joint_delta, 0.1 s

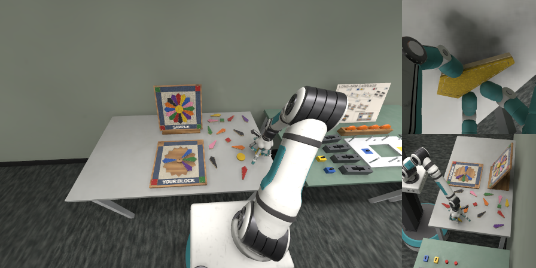R joints 28 36 108 0 36 83, 509 -242 28, 0 0 -100, -36 -93 0, 29, tips 0 -24 133, 103 -34 136, 12 17 133, -13 19 133, -104 -34 137. Torso joints 654. Base. Camera 21 180 798, 66 -4 -75, -5 -100 0

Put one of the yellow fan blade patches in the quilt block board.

R466444550500507498485t500503498i500500500m500499499r500497499l500500500 B500500500
